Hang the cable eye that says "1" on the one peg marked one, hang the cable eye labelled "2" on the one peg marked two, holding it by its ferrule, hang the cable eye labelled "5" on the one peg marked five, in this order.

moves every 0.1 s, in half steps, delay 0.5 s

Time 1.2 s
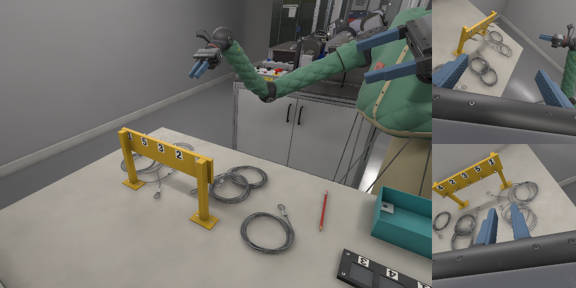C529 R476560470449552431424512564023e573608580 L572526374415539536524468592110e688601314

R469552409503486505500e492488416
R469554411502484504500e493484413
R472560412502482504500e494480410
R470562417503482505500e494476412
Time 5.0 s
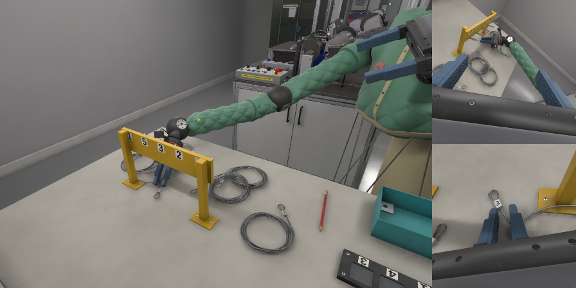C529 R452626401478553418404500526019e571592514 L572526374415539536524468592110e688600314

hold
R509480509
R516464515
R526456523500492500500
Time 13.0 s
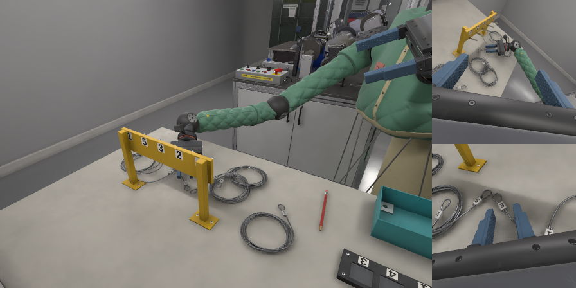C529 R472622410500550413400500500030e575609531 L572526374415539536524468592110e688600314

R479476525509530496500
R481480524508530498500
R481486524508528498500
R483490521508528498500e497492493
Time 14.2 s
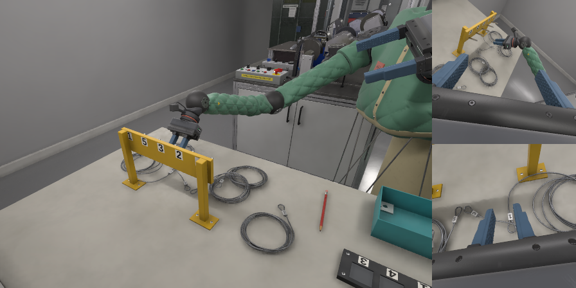C529 R460612422459564435415500553030e572608543 L572526374415539536524468592110e688600314

hold
R503498501
R502498499
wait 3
R495518494500500500494
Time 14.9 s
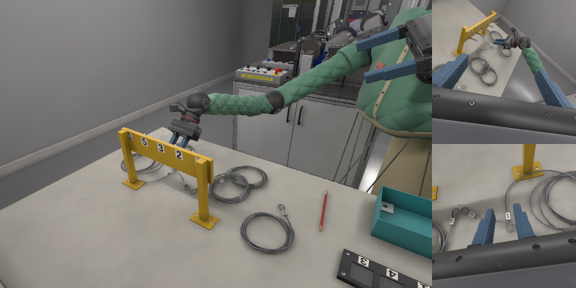C529 R460613423458564436416500554030e572608543 L572526374415539536524468592110e688600314

R489540485
R490550483
R495546489
R499536498 L503496503
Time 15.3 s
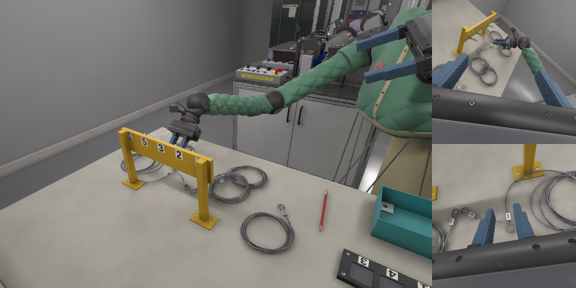C529 R460613422458564436416500554030e572608542 L572526374415539536524468592110e688600314

R503526503
R503512503
hold
hold
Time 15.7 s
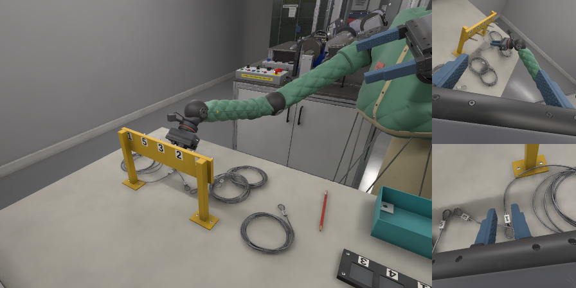C529 R457622419459564436416500554024e573608538 L572526374415539536524468592110e688600314

R501496502500500500476
hold
hold
R503496503
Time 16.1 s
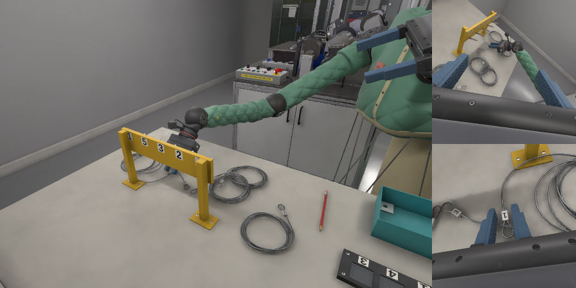C529 R457626419458564436416500554024e574610538 L572526374415539536524468592110e688600314

hold
hold
hold
R496496491
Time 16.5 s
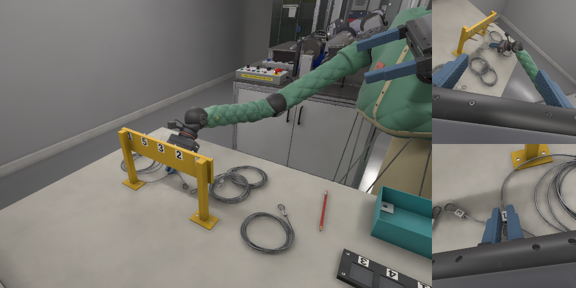C529 R457626419459564436416500554010e574610538 L572526374415539536524468592110e688600314

R489496481
R486494474
R485494472
R484490474
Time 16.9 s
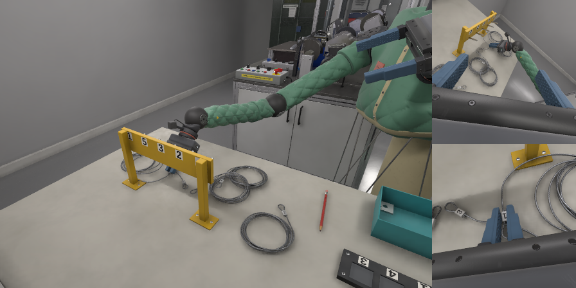C529 R457626419459564436416500554010e574610538 L572526374415539536524468592110e688600314

R485482476
R490474489
R498464496
R502462504e496484482
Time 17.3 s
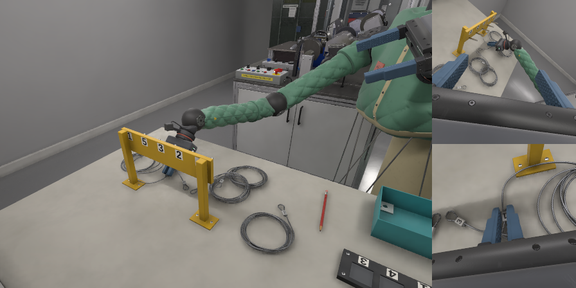C529 R454626414459564436416500554010e573605532 L572526374415539536524468592110e688600314

R503462505
R503474503
hold
hold
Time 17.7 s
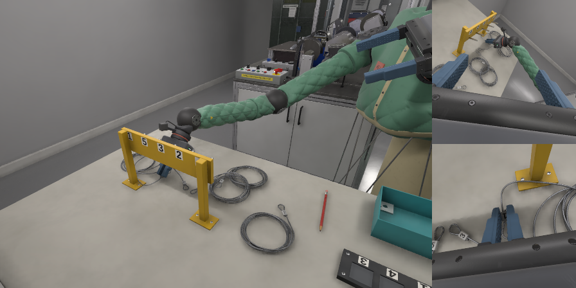C529 R452622411459564436416500554010e571601528 L572526374415539536524468592110e688600314

hold
R508484507497504497500
R511474515495508494500
R511470519491514486500
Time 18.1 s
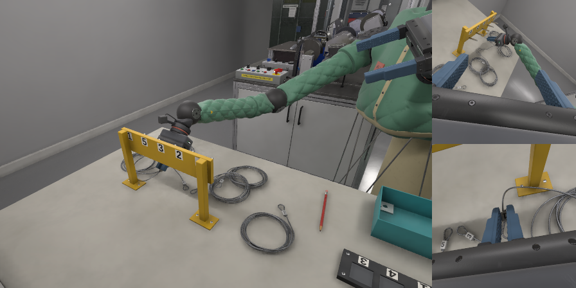C529 R452618411459564436416500554010e571600528 L572526374415539536524468592110e688600314

R510472517487520482500
R510474517485526478500
R510474517485528476500
R511472519485526476500
R509472520483526477500
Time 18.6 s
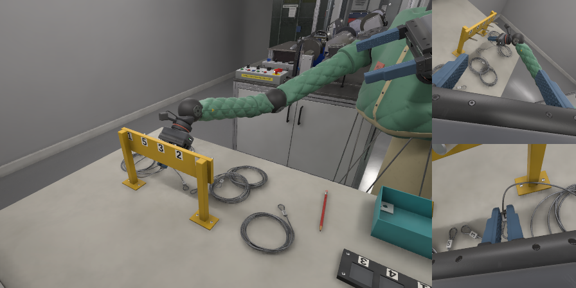C529 R453614413458564436419506559010e571601531 L572526374415539536524468592110e688600314

R509472520483526477500
R509472520483528477500
R509472520485528476500e508506483
R508474518485526476500
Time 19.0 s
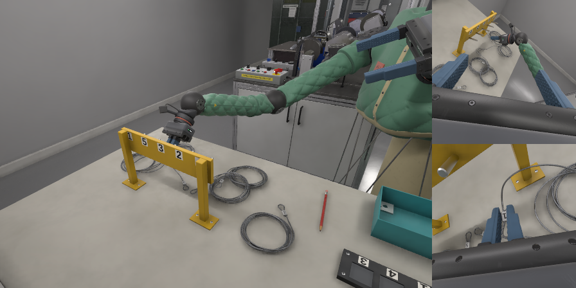C529 R455610416457565437434526571010e571604533 L572526374415539536524468592110e688600314

R507472519485526476500
R506472522485528476500e496494502
R506474522485528476500e488486512
R503476521484528479500e492488506
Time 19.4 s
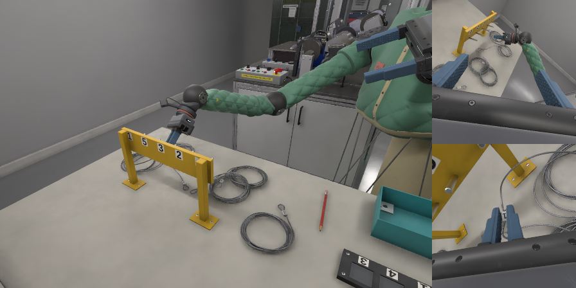C529 R457605420456565438455544578010e573607533 L572526374415539536524468592110e688600314

R502474519484526479500
R502474519485528476500
R501478517485528476500e496492486
R499478516485528476500e488480503
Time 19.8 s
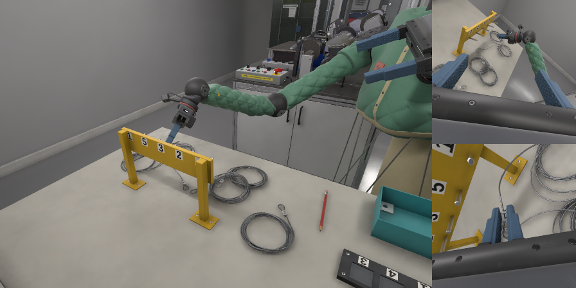C529 R457600424455565439479559578010e573607535 L572526374415539536524468592110e688600314

R499478516485528476500e490480502
R497476517485528476500
R499482512485528478500
R497484512485528478500e493484490
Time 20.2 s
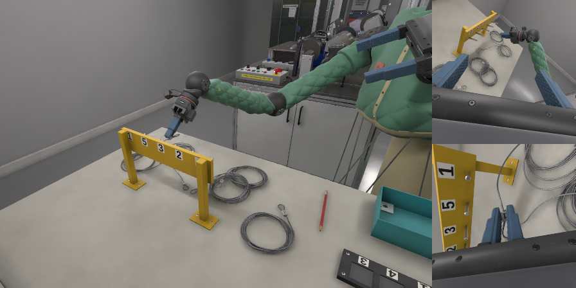C529 R457596427454566441505569573010e573607535 L572526374415539536524468592110e688600314

R496484511484528479500e486476502
R492484512484530479500
R493486510485530476500e494480487
R494486507485528478500e487472495
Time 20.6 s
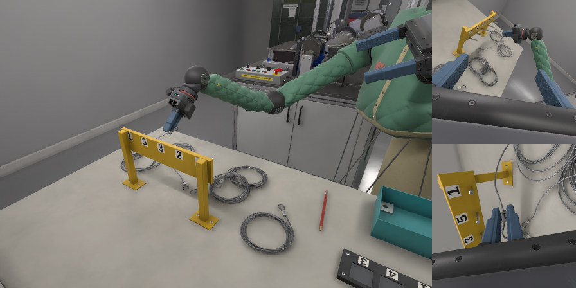C529 R456592430453567443530573561010e572605536 L572526374415539536524468592110e688600314

R494488505485528478500e488472492
R492492506485528478500e492478484
R492494502485530478500e490472487
R491492504487530477500e489468490
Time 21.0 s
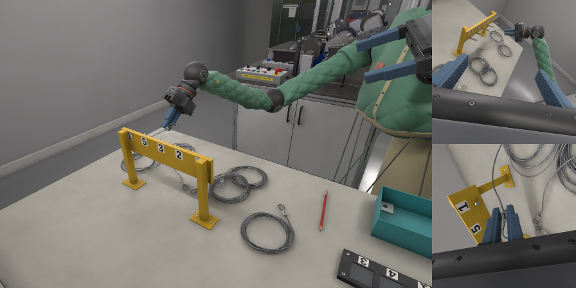C529 R455590432452569445553572544010e570603536 L572526374415539536524468592110e688600314

R490492502485530478500e492472482
R493496499485530478500e492472482
R492500497486530480500e489468485
R490498498488530479500
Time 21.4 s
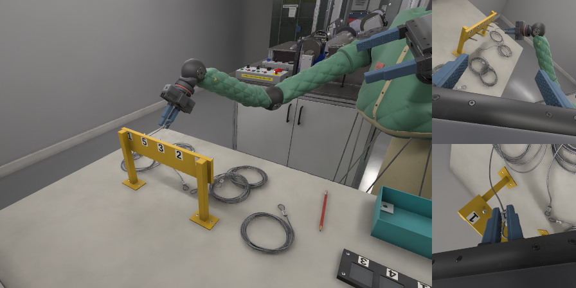C529 R453589432452570447571566524010e568599537 L572526374415539536524468592110e688600314

R490500498487530477500e489462481
R493502494487530477500e489462481
R489502496488532479500
R492504493488532479500
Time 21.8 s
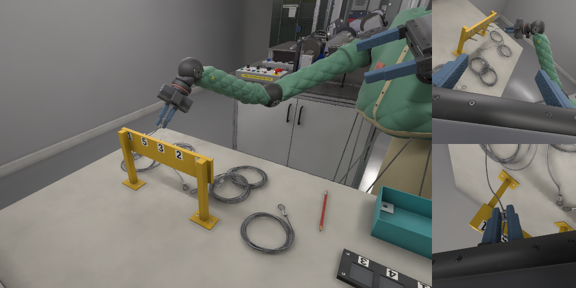C529 R450588432452573450583555501010e566594536 L572526374415539536524468592110e688600314

R490506489489530481500
R489508485491524485500
R484512479493516490500
R484514474e499460456
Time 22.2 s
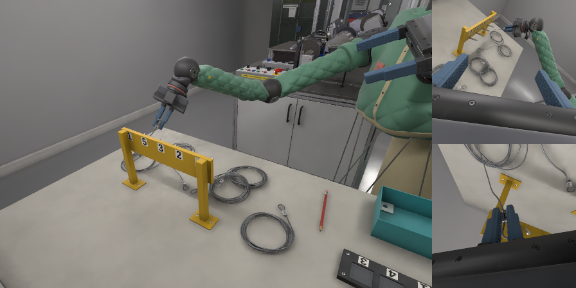C529 R448590431454576454589541478010e565589534 L572526374415539536524468592110e688600314

R490510483e495462465
R497500495
hold
hold
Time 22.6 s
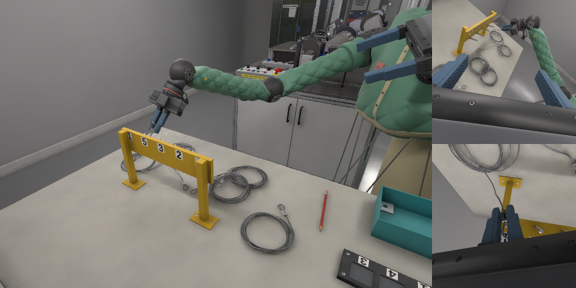C529 R445592427455578456587529460010e565585527 L572526374415539536524468592110e688600314

hold
hold
R497500495503500501500
R491504491505500502500e496460469
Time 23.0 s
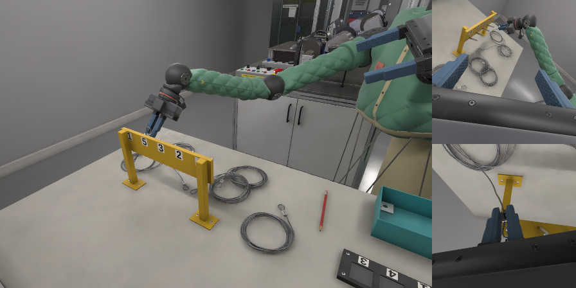C529 R443594424455578457587528460010e565583525 L572526374415539536524468592110e688600314

R489506485e498454468
R488506488503502501500e499454465
R489506485
R490508483
R491508480
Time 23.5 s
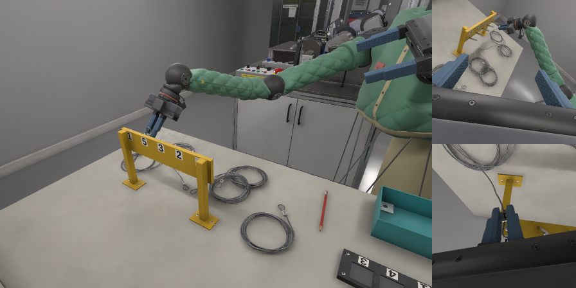C529 R443594423454578457587529460010e564580523 L572526374415539536524468592110e688600314

R491508480
R490508483
R493508485
R498502492
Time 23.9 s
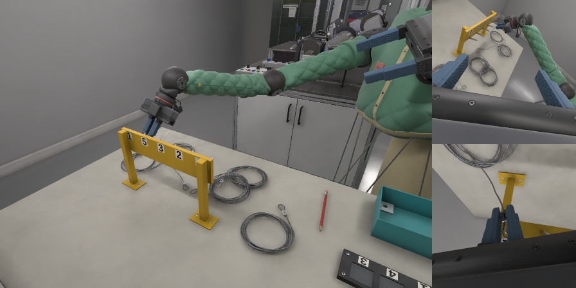C529 R439597420454579459587530460010e564574519 L572526374415539536524468592110e688600314

hold
hold
hold
hold
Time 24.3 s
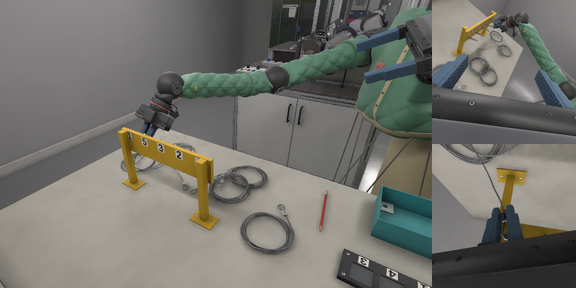C529 R436599415454579459587531461010e565568510 L572526374415539536524468592110e688600314

hold
hold
R508492503
hold
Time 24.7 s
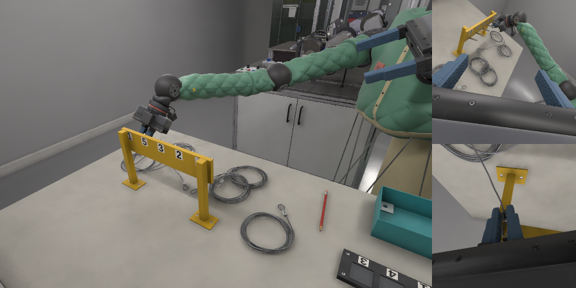C529 R436600414453579459587531460010e566567509 L572526374415539536524468592110e688600314

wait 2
R507496506500500500540
R507496506500500500540
R507494506498500501540
R506494504498500501540
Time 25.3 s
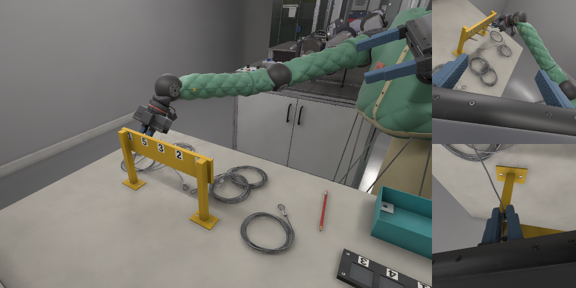C529 R436600414453579459587531460010e566567509 L572526374415539536524468592110e688600314

R507496506500500500522
hold
hold
R506494504
hold
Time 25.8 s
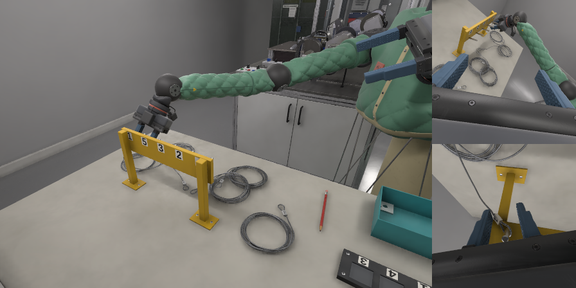C529 R436600414453578459586531460059e566567510 L572526374415539536524468592110e688600314

hold
hold
R516482521
R527470540
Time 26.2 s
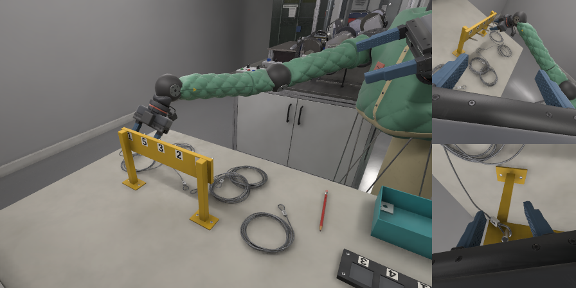C529 R436600414453579459587531460062e566567510 L572526374415539536524468592110e688600314

R534462555499496503500
R536456549501488506500
R530462537503480512500
R523472520503472516468
R517480512504468518500
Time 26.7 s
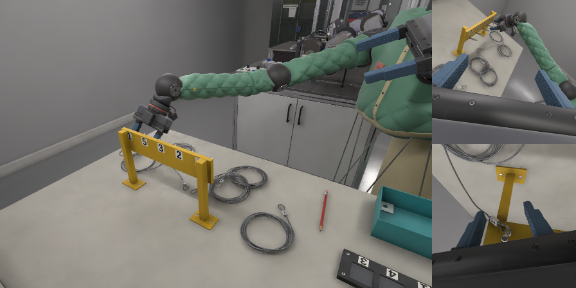C529 R437598416453579460586531460062e564572517 L572526374415539536524468592110e687600314

R513482509505466520500
R513482509505466520500
R514482511505466520500
R515480508506466522500
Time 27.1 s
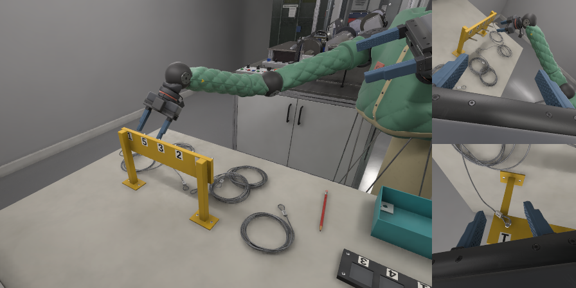C529 R444591425453576456588537470062e563581531 L572526374415539536524468592110e688600314

R514482507506466522500
R514484507506468522500
R513484505506468522500
R515484504504468522500
